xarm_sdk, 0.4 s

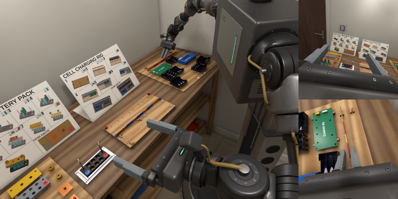R 348 -712 44, 42 45 -79, 73 -68 0, 14. L 433 399 425, 85 -52 -7, -52 -85 -5, 110. Base. Camera 370 667 759, 7 -77 -63, -99 -1 -10
right.set_servo_cartesian([348.1, -711.6, 43.6, 179.8, -38.0, 47.0])
right.set_gripper_position(111)
left.set_servo_cartesian([433.1, 399.3, 425.0, -143.3, -85.0, -68.2])
left.set_gripper_position(850)
base.move(0.0, 0.0, 0.0)

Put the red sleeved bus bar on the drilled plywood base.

right.set_servo_cartesian([356.6, -702.9, 27.5, 179.9, -38.0, 47.0])
left.set_servo_cartesian([433.1, 399.4, 425.0, -143.2, -85.0, -68.3])
base.move(0.1, 0.0, 0.0)
